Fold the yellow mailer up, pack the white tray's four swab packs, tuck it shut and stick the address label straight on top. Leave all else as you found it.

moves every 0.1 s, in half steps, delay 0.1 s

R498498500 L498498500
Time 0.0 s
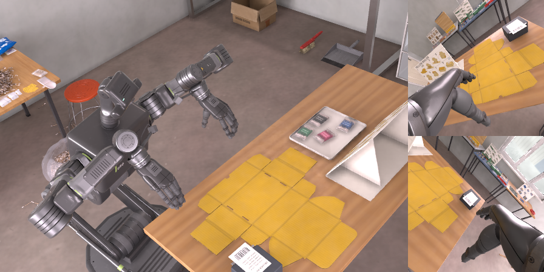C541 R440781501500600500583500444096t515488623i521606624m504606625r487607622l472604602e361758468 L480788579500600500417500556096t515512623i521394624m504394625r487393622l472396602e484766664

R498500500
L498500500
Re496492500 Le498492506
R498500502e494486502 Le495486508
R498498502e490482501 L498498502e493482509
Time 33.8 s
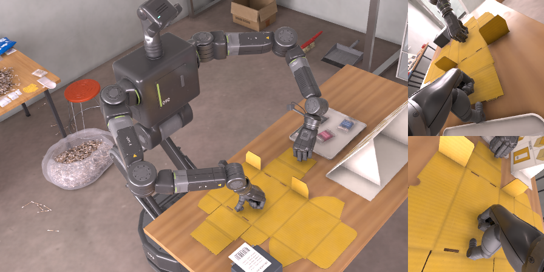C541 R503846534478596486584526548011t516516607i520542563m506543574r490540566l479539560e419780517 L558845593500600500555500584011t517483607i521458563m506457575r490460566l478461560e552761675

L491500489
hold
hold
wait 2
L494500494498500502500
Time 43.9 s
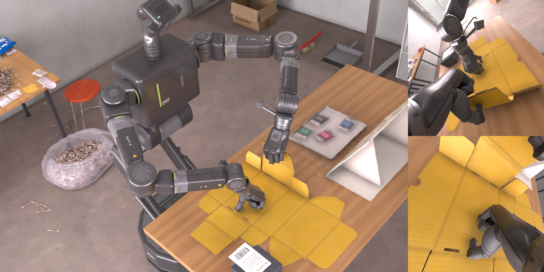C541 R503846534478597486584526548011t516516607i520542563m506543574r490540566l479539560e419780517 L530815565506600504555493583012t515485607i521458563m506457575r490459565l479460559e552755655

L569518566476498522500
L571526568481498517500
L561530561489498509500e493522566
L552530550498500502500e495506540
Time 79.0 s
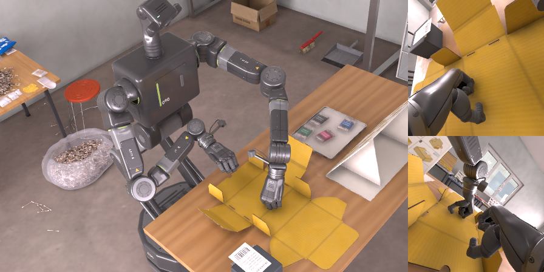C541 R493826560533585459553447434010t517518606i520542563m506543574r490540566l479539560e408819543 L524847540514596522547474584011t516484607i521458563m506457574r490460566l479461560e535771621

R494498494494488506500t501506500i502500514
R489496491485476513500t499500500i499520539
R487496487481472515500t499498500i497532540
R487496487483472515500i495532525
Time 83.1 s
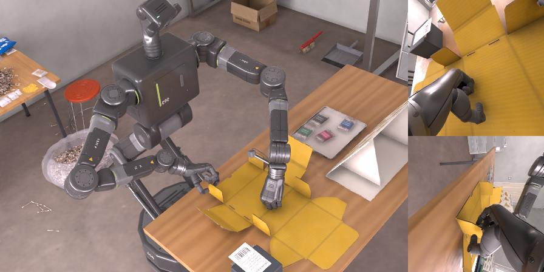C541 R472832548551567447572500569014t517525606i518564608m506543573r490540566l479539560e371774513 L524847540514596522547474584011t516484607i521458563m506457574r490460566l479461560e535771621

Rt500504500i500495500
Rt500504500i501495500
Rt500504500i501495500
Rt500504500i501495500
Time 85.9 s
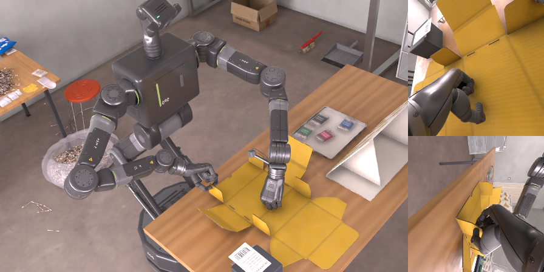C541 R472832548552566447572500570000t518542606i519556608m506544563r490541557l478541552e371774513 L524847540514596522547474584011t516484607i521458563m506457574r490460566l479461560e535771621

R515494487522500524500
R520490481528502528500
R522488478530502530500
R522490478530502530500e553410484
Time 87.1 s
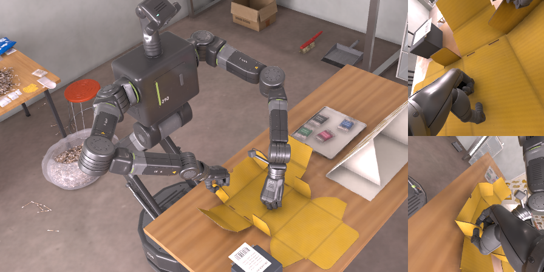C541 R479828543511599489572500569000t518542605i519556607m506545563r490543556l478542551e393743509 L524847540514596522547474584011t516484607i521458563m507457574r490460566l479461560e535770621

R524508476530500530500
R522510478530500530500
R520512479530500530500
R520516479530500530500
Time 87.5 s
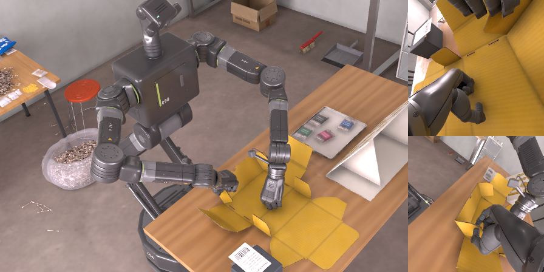C541 R482827540491599509572500569000t518542605i519556607m506545563r490543556l478542551e400751509 L524847540514596522547474584011t516484607i521458563m507457574r490460566l479461560e535771621

R520518479530500528500e563534513
R518520481530500528500e565538517
R518522481524498524500e555548520
R520526479515498517500e547552520
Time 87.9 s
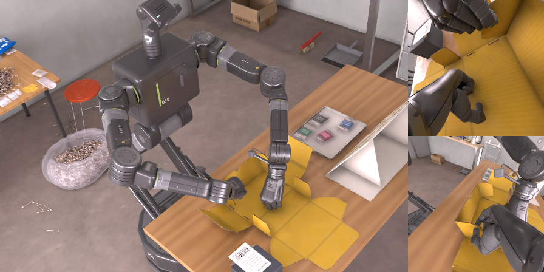C541 R485828536472591530572499569000t518542605i519556607m506545563r490543556l478542551e413758511 L524847540514596522547474584011t516484607i521458563m507457574r490460566l479461560e535771621

R516528481507500509500e535542515
R511526485504500504500e523532512
R505520490e515520507
Re506512502
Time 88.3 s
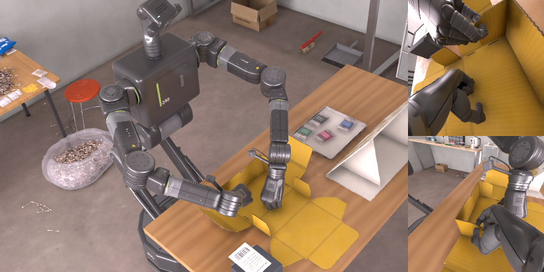C541 R489831533466587537572499569000t518542605i519556607m506545563r490543556l478542551e420766514 L524847540514596522547474584011t516484607i521458563m506457574r490460566l479461560e535771621

R498512500
hold
hold
R500514498500498502500
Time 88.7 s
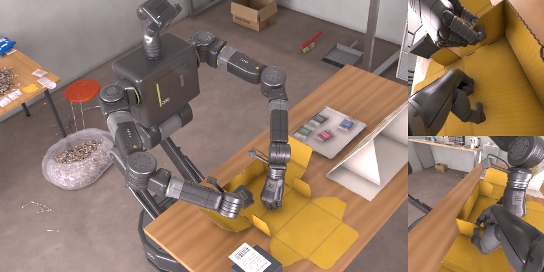C541 R489832532466587537572499569000t518542605i519556607m506545563r490543556l478542551e421767515 L524847540514596522547474584011t516484607i521458563m506457574r490460566l479461560e536771621

R502518494 Lt500501500
R502516494 Lt500501501i500499501
R500512498 Lt500502502
L501512508t499503503i500498501
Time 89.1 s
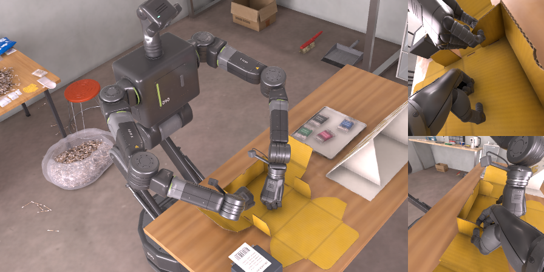C541 R490833531466587537572499569000t518542605i519556607m506545563r490543556l478542551e422768516 L524847540514596522547474584012t517485607i521457564m506457574r490460566l479461560e535771621

L501480510t498503504i501498508
Rt503519487i504480485 L499448512498494504500t498504504i501494523
L495426512494484502500t500502502i500486531e528450530
L489440517494474500500t501499498i498480528
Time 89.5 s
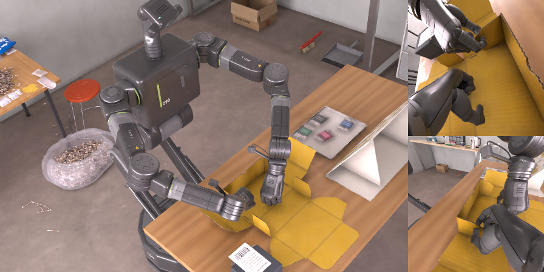C541 R490833531465586537572499570000t518542605i519556607m506545563r490543556l478542551e422768515 L524840541512597523545474585017t514488611i522454581m506457575r490460566l479461560e538768623

L484462521494466500500t501497496i497480518
L482476523494462500500t501496496i497487508
L484478523494460500500t501496497i497492505
L484480523494460500500t501496499i498495503
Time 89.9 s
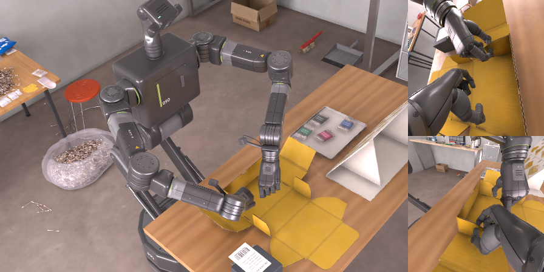C541 R490833531465586537572499570000t518542605i519556607m506545563r490543556l478542551e422768515 L520832545508598520522478595025t516485607i519432605m506457575r490460566l479461560e543759630

L482482523494462500500t500496499
L482480523494462500500t500496500
L482480521494462500500e507480515
L484480523494462500500e503482508
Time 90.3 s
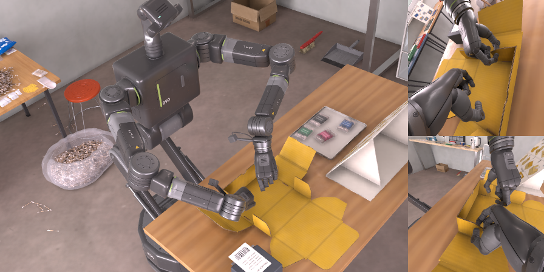C541 R490833531465586537572499570000t518542605i519556607m506545563r490543556l478542551e422768516 L517828550503599517494483598022t516480606i517428607m506457575r490460566l479461560e545755634

L484480523494462500500
L482480523494460500500
L482482523494460500500
L482480523494462498500
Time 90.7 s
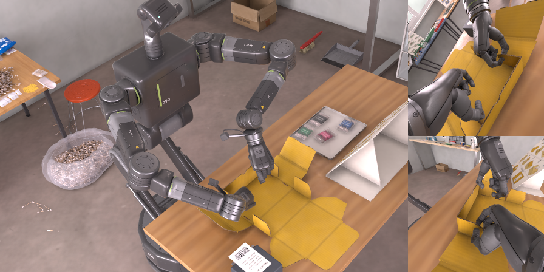C541 R490833531465586537572499570000t518542605i519556607m506545563r490543556l478542551e422768516 L513824554499599512467488593021t516479607i517428607m506457575r490460566l479461560e546752636

L482480523494462498500
L482480523494462500500
L482482523494462500500e495492488
L482488523494462500500
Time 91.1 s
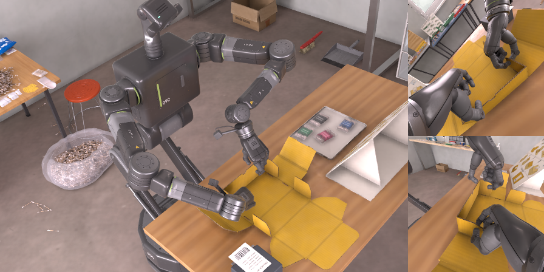C541 R490833531465586537572499570000t518542605i519556607m506545563r490543556l478542551e422768516 L510819559497600507441493581021t516479607i517428607m506457575r490460566l479461560e546752636

L480496523494464498500
L484518519496472498500
L489542511
L493556508
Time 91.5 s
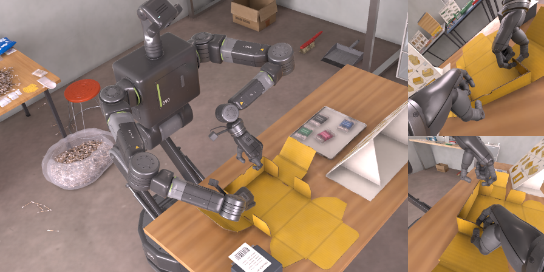C541 R490833531465586537572499570000t518542605i519556607m506545563r490543556l478542551e422768516 L506821563497600502425497566021t516479607i517428607m506457575r490460566l479461560e544753632

L494556506e496528494
L496540506
hold
L496512506502500502500
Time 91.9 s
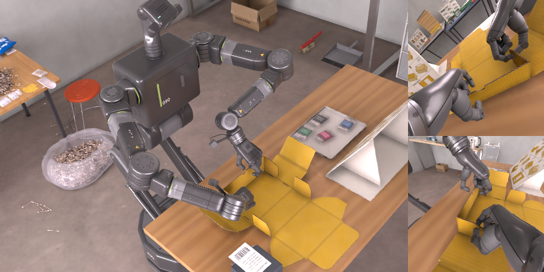C541 R490833531465586537572499570000t518542605i519556607m506545563r490543556l478542551e422768516 L506829563498600502425497566021t516479607i517428607m507457571r490460566l479461560e543758631

Lm499499503
Li499501501m499500504
L496512504t501495500i500505501m500500504
hold
Li501506500
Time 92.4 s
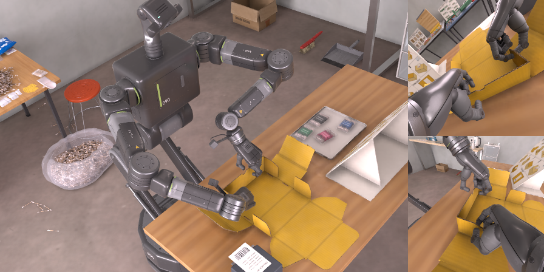C541 R490833531466586537572499570000t518542605i519556607m506545563r490543556l478542551e422768516 L506830563497600502424497565020t517478607i517429608m506456570r490460566l479461560e543758631

Lt500498500i501506500
Li501506500
Lt500498500i500506500
Lt500497500i500506500
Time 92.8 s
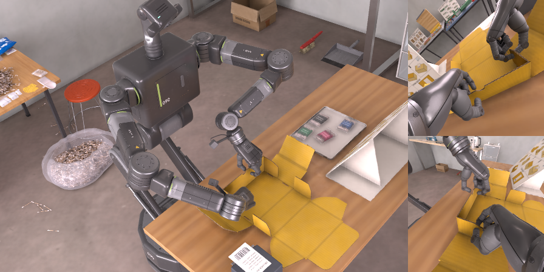C541 R490833531465586537572499570000t518542605i519556607m506545563r490543556l478542551e422768516 L506830563497600502424497565011t517473607i518437608m506456570r490460566l479461560e543758631

Lt501496500i501506500
Lt501496500i501506500
Lt500496499i501506499
Lt500496499
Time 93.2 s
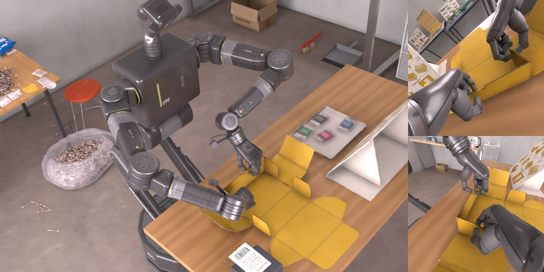C541 R490833531465586537572499570000t518542605i519556607m506545563r490543556l478542551e422768516 L506830563497600502424497565004t518469607i519444609m506456570r490460566l479461560e543758631

Lt500496500
Lt500496500i500501500
Lt500496500
Lt500496500
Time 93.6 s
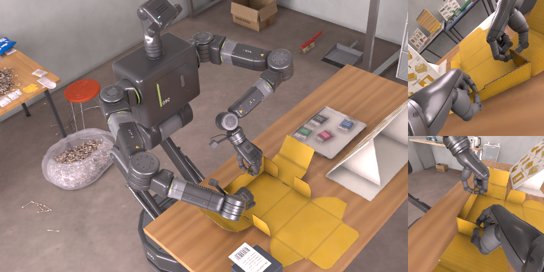C541 R490833531465586537572499570000t518542605i519556607m506545563r490543556l478542551e422768516 L506830563497600502424497565000t518464606i519447608m506456570r490460566l479461560e543758631

Lt500499499i500503498m500500504
Lt501490494i502511493m500500502r500500498l500500498
Lt502482487i504518486m500500499r500500497
Lt503478484i505521482m500500497r500500497l501500497
L494510504m500500497r500500497
Li505522483m500500497r500500497l501499498
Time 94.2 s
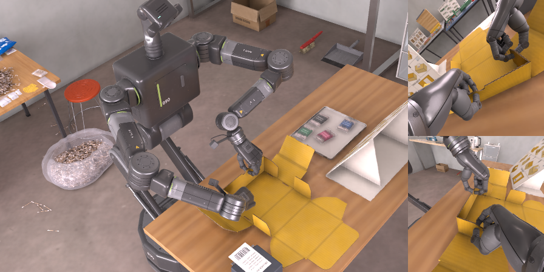C541 R490833531465586537572499570000t518542605i519556607m506545563r490543556l478542551e422768516 L506830563497600502424497565000t518462606i519448608m507455568r490460563l479461558e543758631

Lm500500497r500500497l501500498
Lm500500497r500500497l500500498
hold
L494510504t504478485r500499497l500500498
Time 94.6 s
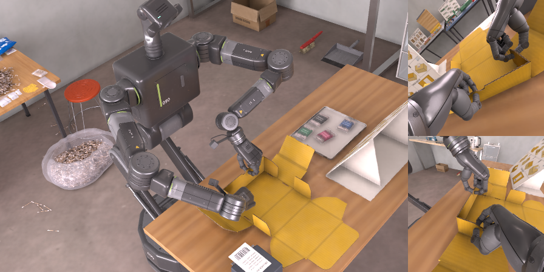C541 R490833531465586537572499570000t518542605i519556607m506545563r490543556l478542551e422768516 L506830563497600502424497565000t517462606i519448608m507455564r490460560l479460555e543759631

hold
L494514502i505522482l500499498
L496518500
Rt502519488i504480484 L496522500m500499499r499499499l500499499
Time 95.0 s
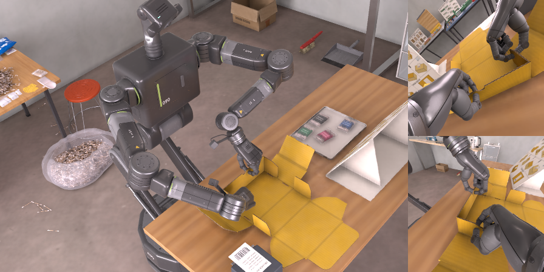C541 R490833531465586536572499569000t518542605i519556607m506545563r490543556l478542551e422768516 L506830563498600502424497565000t517462606i519448608m507455563r490459557l479460552e543759631

L496526500
L496526500
Li505521484r500498499l500499499
hold
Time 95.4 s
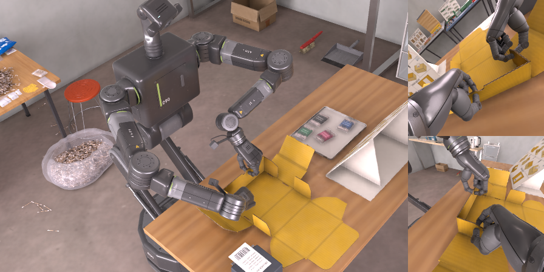C541 R490833531466587536572499569000t518542605i519556607m506545563r490543556l478542551e422768516 L506831563498600501424497565000t517463605i520448607m507454562r490458556l478459552e543759631

hold
Rt502513493i503486490
Rt500503498i500496498
Rt500499500i500501500
Rt500498500
Rt500498500i500503500
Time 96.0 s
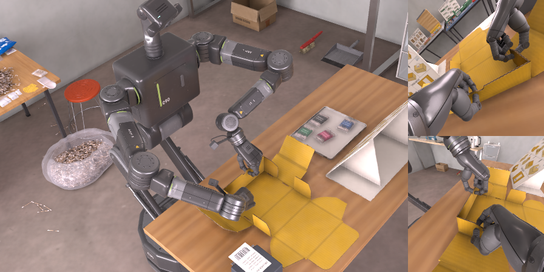C541 R490834531465587536572500569000t518541605i519556607m506545563r490543556l478542551e422768516 L506831563497600501424497565000t517463605i519448606m507454562r490457555l478458551e543759631

Rt500497500i500503500
Rt500492500i499507500m500499503r500499502l500499501
Rt500488500i499511501m500499504r500497503l501497503
Rt499484502i498514500m500499510r500499505l500499504
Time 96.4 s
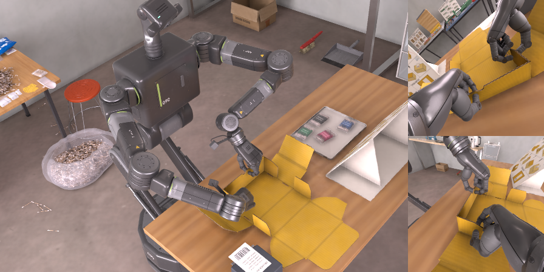C541 R490834531465586536572500569004t518535605i518562607m506544563r490542557l478541551e422769516 L506831563497600501424497565000t517463605i519448606m507454562r490457555l478458551e543759631

Rt499488501r500499504l500499503
Rt499492501m500500508l500501504
Rm500500510r500500502l501499504
Rm500501510r500500502l501499504 L496522502502500500500
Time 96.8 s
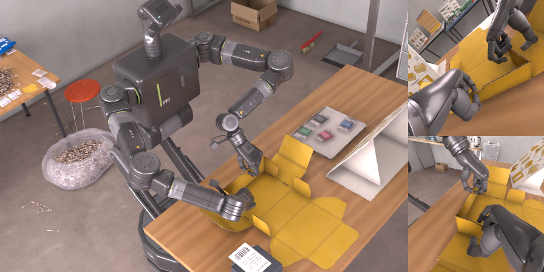C541 R490834531465586536572500569024t517520607i517574607m506544571r490541562l478540556e423769516 L506831563497600501424497565000t517463605i519449606m507454562r490457555l478458551e543759631

Rm500501509r500500502
R496492502r500500502
R500462498m500501503r500500502
R505436492500502500500m500500499r500500502
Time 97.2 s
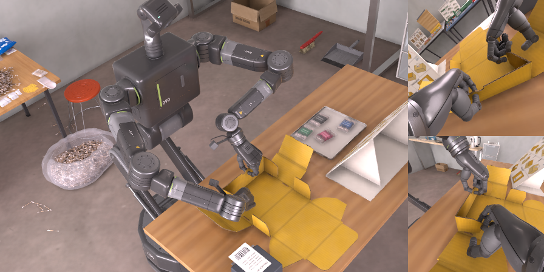C541 R490833531465586536572500569025t516519607i517574607m506544581r490541564l479539559e423768516 L506831563498600501424497565000t517463605i519449606m507454562r490457555l478458551e543760631

R513426487496514500500m500499497
R515438483494524502500m500499495e477456486
R516458481492532503500m500499495e477460486
R515476483492536503500
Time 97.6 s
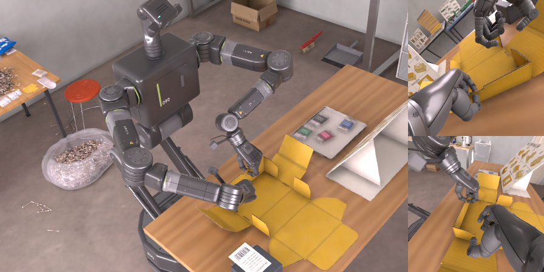C541 R493819528469587537580503560025t516519607i517574607m506544577r490541566l479539560e419761513 L506831563498600501424498565000t517463605i519449606m507454562r490457555l478458551e543760631

R515484485492536503500m500500498
R515484483492536503500
R515484483492536503500
R513484483490536501500
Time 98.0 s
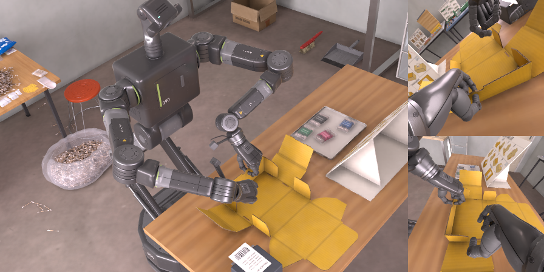C541 R496816525476589539593509536025t516519607i517574607m506544574r490541566l479539560e413755511 L506831563498600501424498565000t517463605i519449606m507454562r490457555l478458551e543760631

R513486485490536501500e478462496
R515484485490536503500
R517482485492536503500
R515484483492538503500
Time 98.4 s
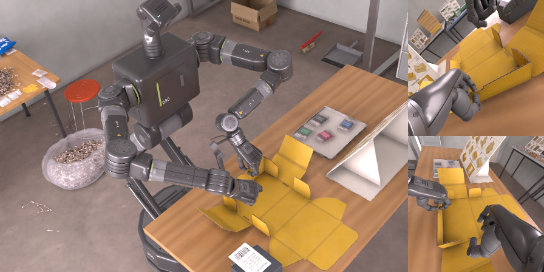C541 R500812522485591538599512510025t516519607i517574607m506544574r490541566l479539560e409748510 L506831563498600501424498565000t517463605i519449606m507454562r490457555l478458551e543759631

R515484483490538503500
R515484485490536503500
R515484485490536503500
R515484485490536503500
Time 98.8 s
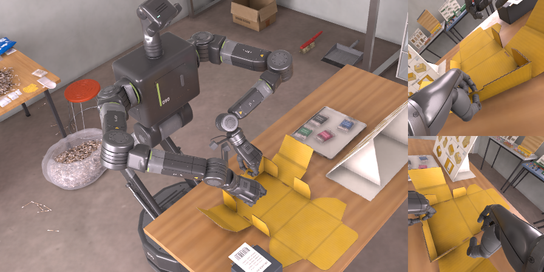C541 R503809519493594535597514482025t516519607i517574607m506544574r490541566l479539560e408740511 L506831563498600501424498565000t517463605i519449606m507454562r490457555l478458551e543759631

R517484485492536503500
R515486487492532503500e513466513
R509492493494520502500e508490505
R502498496
